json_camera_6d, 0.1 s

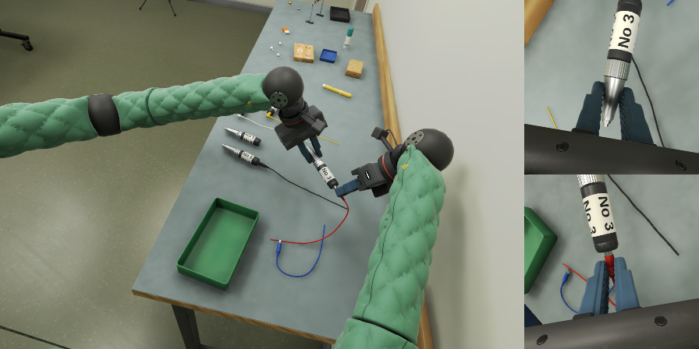R 193 39 737, -59 40 71, 74 -8 66, 8. L 131 -50 791, 41 64 64, -86 51 4, 19. Camera 663, 9 -67 -73
{"right": {"position": [0.193, 0.039, 0.737], "rotation": [-0.321, -0.914, 0.249, 0.744, -0.081, 0.663], "gripper": 0.008}, "left": {"position": [0.131, -0.050, 0.791], "rotation": [0.302, 0.571, -0.763, -0.859, 0.511, 0.042], "gripper": 0.019}}

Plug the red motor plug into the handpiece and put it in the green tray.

{"right": {"position": [0.189, 0.033, 0.739], "rotation": [-0.323, -0.915, 0.243, 0.745, -0.087, 0.661], "gripper": 0.000}, "left": {"position": [0.131, -0.049, 0.790], "rotation": [0.297, 0.567, -0.768, -0.859, 0.510, 0.045], "gripper": 0.000}}
